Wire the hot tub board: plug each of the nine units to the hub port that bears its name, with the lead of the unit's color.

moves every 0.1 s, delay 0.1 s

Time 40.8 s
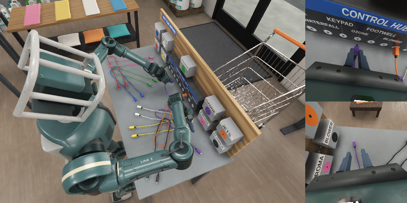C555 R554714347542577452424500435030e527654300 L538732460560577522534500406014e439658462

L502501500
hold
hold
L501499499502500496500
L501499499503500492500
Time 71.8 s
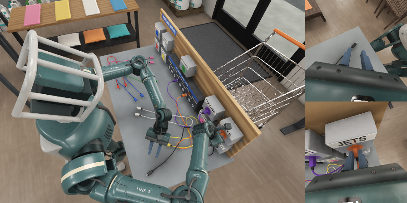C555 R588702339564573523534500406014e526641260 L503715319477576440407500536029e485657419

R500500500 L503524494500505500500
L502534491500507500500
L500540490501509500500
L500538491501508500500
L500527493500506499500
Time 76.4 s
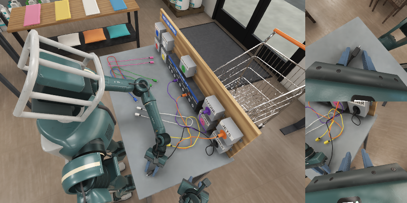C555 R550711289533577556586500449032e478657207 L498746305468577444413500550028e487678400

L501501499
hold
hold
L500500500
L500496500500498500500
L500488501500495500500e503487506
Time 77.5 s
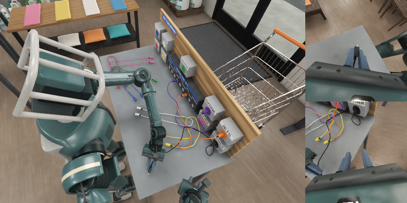C555 R550711289533577556586500449032e478656207 L499731308488577437402501520014e488656411

L504474520499478501500
L505479521500479501500
L505482523500479501500e489459507
L505485525500479501500e487494528
L507486528500478501500e486520541
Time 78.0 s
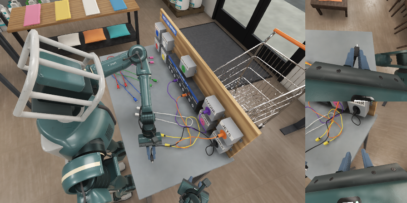C555 R550711289533576556586500449032e478657207 L502718319513577437402500480014e483635417

L510487534500474500500e483524544
L512488541500470500500e480521541
L513491545500467500500e479520537
L514494547500467500500e480516530
L514498548500466500500e483513522
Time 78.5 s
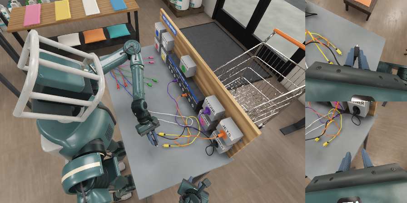C555 R550711289533576556586500449032e478657207 L507712339541577451424500435014e473646438

L514500547500467500500e485511518
L514503547500467500500e488512513
L514505547500467500500e491510509
L514506547500467500500
L514508547500467500500e496505504
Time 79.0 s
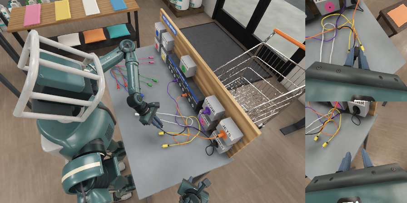C555 R550711289533577556586500449032e478657207 L514712361561577479468500405014e468650444

L515509547500467500500e499502501
L516509546501468500500
L516510542501473500500
L515510536500480500500
L513507526500488500500
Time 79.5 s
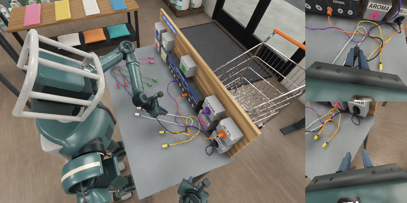C555 R550711289533577556586500449032e478656207 L523718387562577517527500404014e466654446

L509505515
L505502507500499500500
hold
L500500500
hold
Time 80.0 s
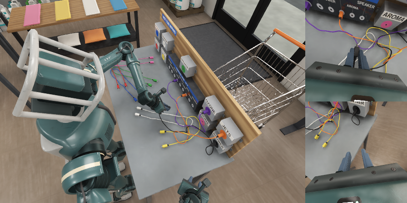C555 R550711289533577556586500449032e478656207 L526719393560577522534500406014e465655447

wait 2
B500501500
B500505500
B500511500
B500518500
B501525500
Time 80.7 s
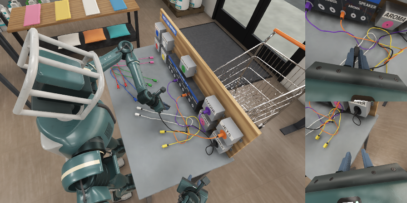C555 R549711292533576556586500449032e477656211 L525719396560577522534500406014e463655451

B501530501
B501533501
B501535501
B501535500
B501534500
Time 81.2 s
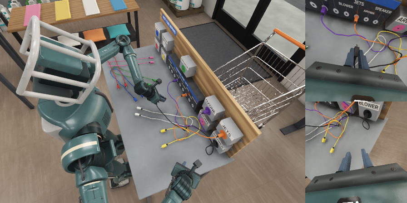C555 R544711309532577556586500450032e472656227 L519719413560577522534500406014e458655467

B501532500
B501527500
B501522500
B500515501
B500509501
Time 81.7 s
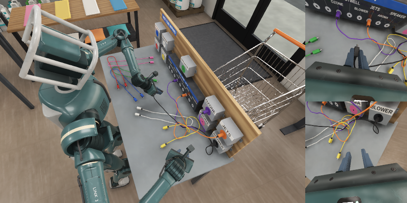C555 R540711322532577556586500450032e468656240 L515720426560577522534500406014e454655480

hold
hold
hold
hold
hold
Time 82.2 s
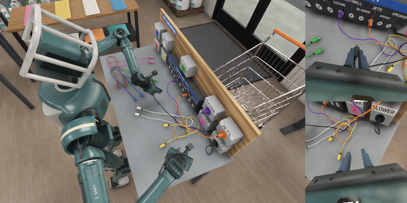C555 R539711322532577556586500450032e468656241 L515719426560577522534500406014e453655480

L505501502
L513502504
L527506509
L539510514
L549516517e511505490
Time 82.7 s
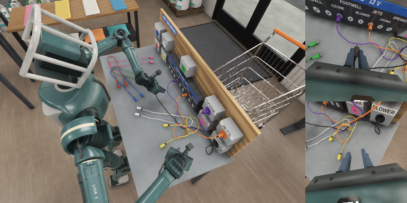C555 R539711323532577556586500450032e468656241 L525722430560577522534500406014e455656479

L552521518e514508486
L547522516e514510485
L537520514
L524516509
L514509505
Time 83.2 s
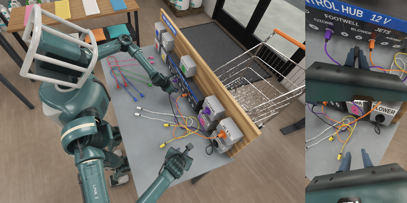C555 R539711323532577556586500450032e468656241 L546732437560577522534500406014e461661472

L506504502
hold
hold
L502500500500500501500
L505501501499500502500
L507500502499500502500
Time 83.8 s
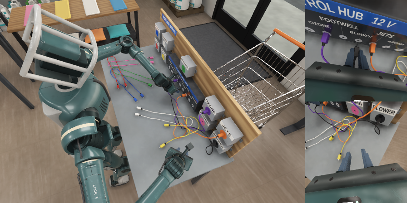C555 R539711323532577556586500450032e468656241 L548733438560577522534500406014e462662470

L506500502
L506500503
L506501502
L507501503
L508501503
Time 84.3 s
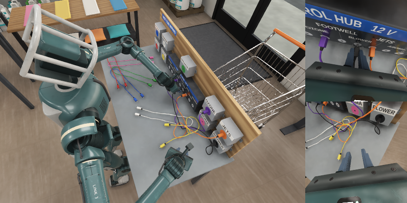C555 R539711323532576556586500450032e468656241 L551734439558579521534500406014e463662469

L511501504
L510502504
L509502504
hold
hold
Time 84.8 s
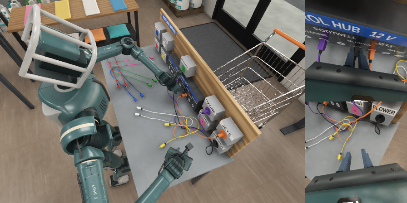C555 R539710323533576556586500450032e468656241 L553733439558579521534500406014e464663468

hold
R501501505499496501497 L503501502
R501502511499490501497 L500500501500500499512
R501502520498482501500 L500500500
R499502528497475501500
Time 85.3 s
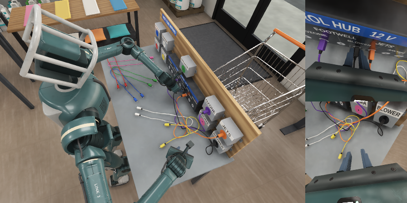C555 R539711327524578558592500462029e474654243 L553733440558578521534500406025e464663469

R499502533496471501500
R498504535495469501500
R498505536495467500500
R497506535496467499500 L499499500500500500504
R497506534496468499500 L495495499500501500500
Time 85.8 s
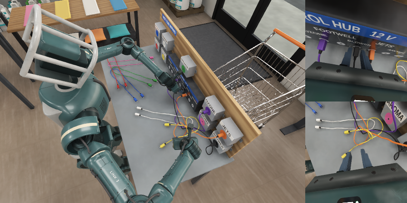C555 R539713344491583555599500517029e497647259 L553733439558578521534500406028e464663469

R497507534496468498500 L489489498500502500500
R496508535496467497500 L476480498500505500500e484483520
R496510534496468497500 L463474499500510500500e475478529
R495511533496468497500 L451471505501516499500e459475540
R495513531496468496500 L444475512501521500500
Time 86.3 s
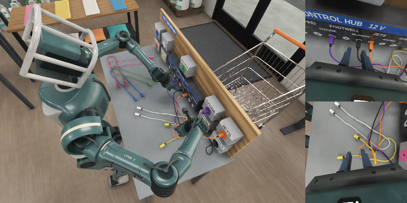C555 R537718361466587536573500568029e513648284 L538723439561578513521500402030e453655480

R494514531497467495500 L441478520500523500500
R492519528498469496500 L441486526500524500500
R493520522498472496500 L443490530500524500500
R493521517499475496500 L445492532500523500500e419493519
R494517511499483497500 L450495532500521500500e426497510
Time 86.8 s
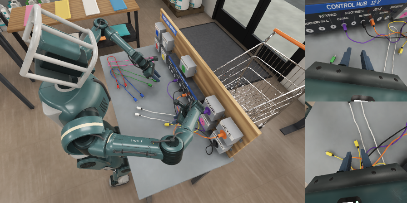C555 R534727374460591512528500596029e519653307 L509715453562578488480501402030e415648498

R496511506500490498500 L456497531499519499500
R498506502500495499500 L460499530500518499500
R499504500 L460501532500518500500
L463501530500516500500
L474501521500512499500
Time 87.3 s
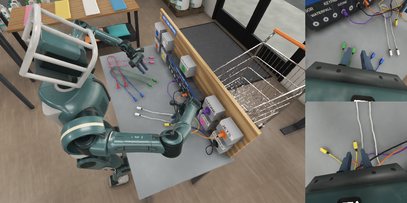C555 R532731376460592507518500598029e519654311 L489714467556577470453500412030e389652498

L485501511500507500500
hold
L499500502
hold
hold
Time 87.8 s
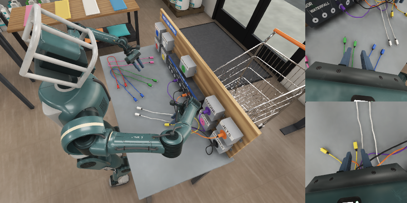C555 R532731376460592507518500598029e519654311 L483715472554577465445500416030e381654496

R495509501500500499500
R490519501
R485529501
R485532502500501499500
R489525502
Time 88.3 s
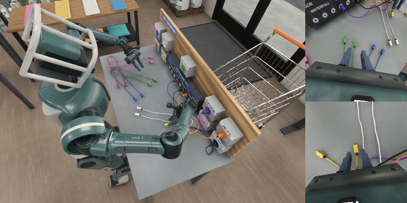C555 R528739376461592507518500598029e519657311 L484715472554577465445500416030e381654496

R495514501
R499506500
hold
hold
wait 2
Re499509496
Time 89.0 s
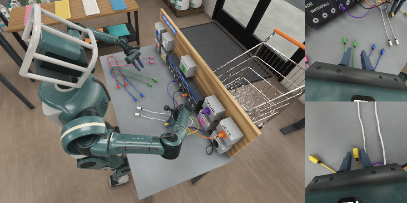C555 R526745377462592507519500598029e519661312 L484715472554577465445500416030e381654496

Re498517493
Re497522493
R500500499e496521493 L500500500
Re495521493
R500501499500500500471e496517496
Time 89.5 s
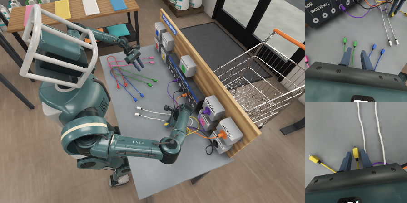C555 R526745377462592508519500598029e518668309 L484714472554577465445500416030e381654496

Re498509499
hold
hold
hold
hold
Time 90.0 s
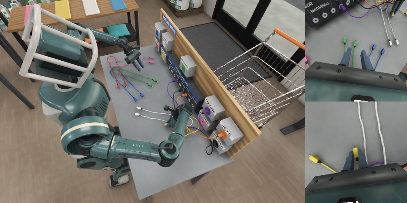C555 R526745377462592507518500598014e516673307 L484715472554577465445500416030e381654496

R500497500
R500491500500501500500
R500482501499504500500
R500470502498510500500
R500463504496517499500
R499461507494525497500
